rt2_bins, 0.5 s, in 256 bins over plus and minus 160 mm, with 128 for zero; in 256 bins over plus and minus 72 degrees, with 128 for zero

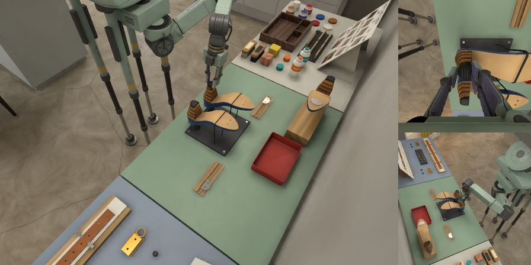R 564 -54 998, 0 -12 -99, 100 -1 0, 29. Base. Camera 979 -734 1732, -33 47 -82, 82 58 0

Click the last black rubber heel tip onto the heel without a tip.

0 128 128 124 127 129 129 216 128 128 128
